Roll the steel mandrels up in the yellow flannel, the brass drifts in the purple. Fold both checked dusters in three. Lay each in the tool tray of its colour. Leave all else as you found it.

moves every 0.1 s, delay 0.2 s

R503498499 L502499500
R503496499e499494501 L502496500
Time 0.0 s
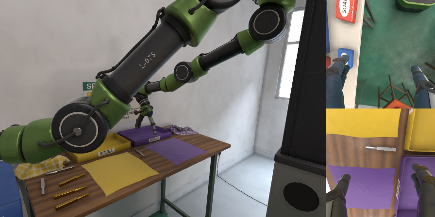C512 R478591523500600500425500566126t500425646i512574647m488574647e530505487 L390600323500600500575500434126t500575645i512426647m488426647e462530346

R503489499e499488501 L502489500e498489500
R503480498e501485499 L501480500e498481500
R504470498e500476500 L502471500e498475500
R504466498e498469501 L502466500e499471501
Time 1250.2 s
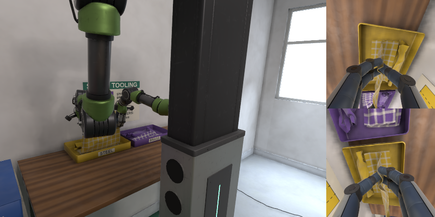C512 R434591537482598504565515425000t500496645i512503647m488504648e525545469 L397591501503597523429485569000t500503646i512496647m488496647e450545400

R503503497 L503503497
hold
hold
hold
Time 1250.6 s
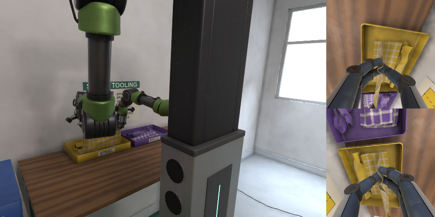C512 R435593536483598503565514425000t500496645i512503647m488504648e525545469 L398593500503597522429486569000t500503646i512496647m488496647e450545399

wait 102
R502500498 L502500498
R504502496 L504502496
R506504494 L506504494500500499500
R508506492499500499500 L508506492499500499500
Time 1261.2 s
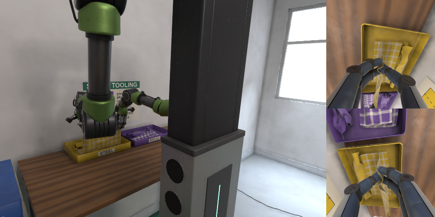C512 R435593536483598503565514425000t500496645i512503647m488504648e526545468 L398593500503597522429486569000t500503646i512496647m488496647e450545399

R508507491 L509507492
R509508491498499498500 L509508492498499499500
R508509492498499498500 L508509492498499498500
R508508493497500497500 L508508492497500497500
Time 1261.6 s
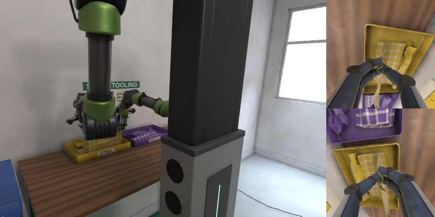C512 R438595533484599502565512425000t500496645i512503647m488504648e528546467 L401595498504598521429487569000t500503646i512496647m488496647e452546397

R507507494497500497500 L507508493497500496500
R506506494497500497500 L506506494497500496500
R504505496497500497500 L504505496497500497500
R503503497 L503503497498500498500m500520489
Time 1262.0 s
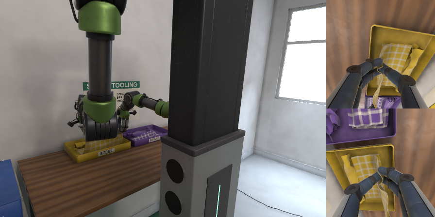C512 R440598531487599499565508425000t500496645i512503647m488504648e528546466 L403598496507598519429492570000t500503646i512496647m488497647e452546396

R502501498
hold
hold
hold
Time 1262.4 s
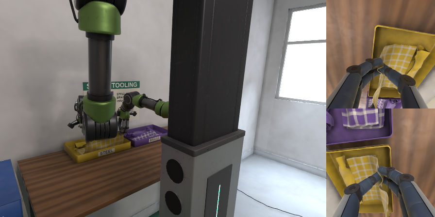C512 R441599530489599497565505424000t500496645i512503647m488504648e528546467 L404599495509598516428495570000t500503646i512496647m488497647e452546397

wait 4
R500501499 L500501499
R500506499e498507501 L500506499e499507502
R501513499e498514501 L501513499e499514502
R501518499e499519501 L501517499e499519502
R501515500e499517501 L501515499e499517502
